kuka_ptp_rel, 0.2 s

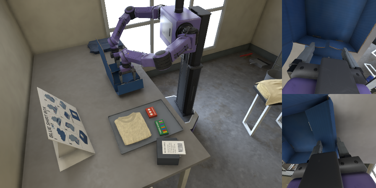R joints 90 35 69 91 -63 -74 65, 513 -118 75, -2 15 -99, 16 -98 -15, 50. L joints 85 41 77 104 -72 -89 10, 471 132 91, 1 -1 -100, -99 -16 -1, 92. Torso joints 758. Base. Camera 594 1207 894, -15 -73 -66, -97 24 -5

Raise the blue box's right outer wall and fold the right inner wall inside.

R: PTP_REL {A1 0.14, A2 3.81, A3 -3.05, A4 7.56, A5 -18.82, A6 9.48, A7 7.20}
R: GRIP(49.6)
L: PTP_REL {A1 -0.08, A2 -0.27, A3 0.11, A4 -0.07, A5 0.00, A6 -0.24, A7 0.31}
L: GRIP(94.0)
